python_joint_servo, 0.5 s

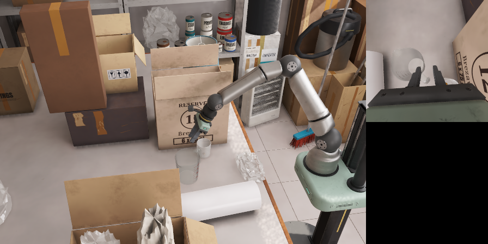R joints 56 37 53 98 -38 32 11, 646 -155 201, 50 2 -87, 1 -100 -2, 30. Torso joints 579. Base. Camera 835 1185 1372, -9 -78 -62, -99 12 -2
arm.servo_j([0.971, 0.644, 0.926, 1.713, -0.667, 0.567, 0.200])
arm.gripper.move(0.030)
torso.move(0.579)
base.move(0.000, 0.000, 0.000)

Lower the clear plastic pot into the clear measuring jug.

arm.servo_j([1.009, 0.679, 0.892, 1.748, -0.698, 0.828, 0.103])
